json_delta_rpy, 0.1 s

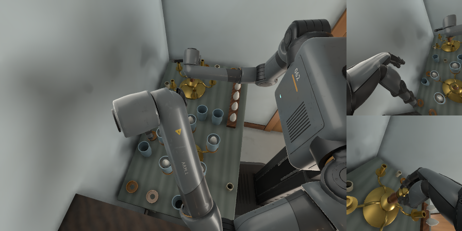R 423 -487 179, 0 -1 -100, -17 -98 1, 19, tips 16 28 124, 25 66 125, 6 61 125, -14 43 56. L 559 48 524, 0 -1 -100, -62 78 -1, 96, tips 17 13 122, 29 -106 123, 6 -107 125, -13 -40 67. Base. Camera 394 319 1018, 12 -51 -86, -99 -9 -8

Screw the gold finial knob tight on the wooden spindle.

{"right": {"position": {"x": 0.0, "y": 0.3, "z": -0.3}, "rotation": {"roll": 0.0, "pitch": 0.0, "yaw": 1.4}, "grip": 0.22, "thumb": {"thumb_x": -0.1, "thumb_y": -1.4, "thumb_z": 0.1}, "index": {"index_x": 0.0, "index_y": 1.3, "index_z": 0.4}, "middle": {"middle_x": 0.0, "middle_y": 1.2, "middle_z": 0.4}}}
